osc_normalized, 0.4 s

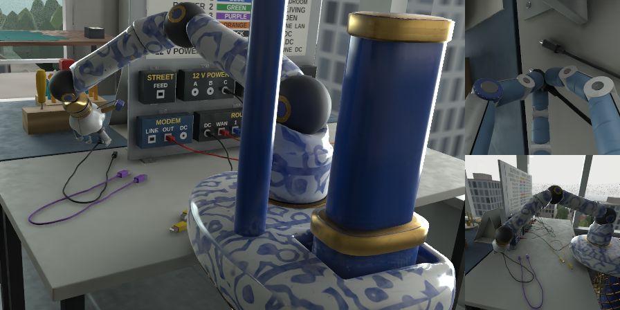R 664 233 869, 56 -43 -71, -56 42 -71, 6, tips 0 -7 145, 12 5 146, -13 4 146. Base. Camera -733 532 1315, 85 -43 -32, -43 -90 7

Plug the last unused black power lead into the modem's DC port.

[-0.453, -0.050, 0.083, 0.002, 0.003, 0.003, 1.00, 0.000, 0.005, -0.007, 0.000, 0.000, 0.000, 0.000, 0.000, 0.000, 0.000, 0.000, 0.000]
